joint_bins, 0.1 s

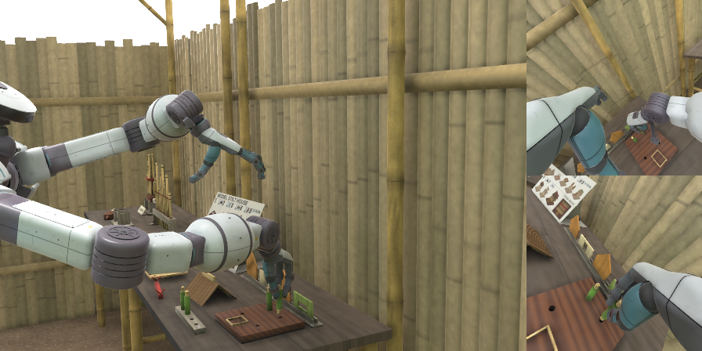R joints 99 35 -79 75 82 -48 -9, 899 -104 104, 2 4 -100, 70 71 5, 4, tips 22 47 152, 34 70 154, 9 73 154. L joints 129 22 -82 97 68 -91 74, 759 -76 443, 0 0 -100, -100 0 0, 119, tips 21 44 130, 30 -159 130, 6 -161 132. Torso joints 448. Base. Camera 535 -1655 672, 20 97 -13, 98 -21 -3

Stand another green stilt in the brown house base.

128 128 128 128 128 128 128 0 127 124 130 129 130 129 128 130 129 128 128 128 128 128 128 128 255 128 128 128 128 128 128 128 128 128 128 128 128 128
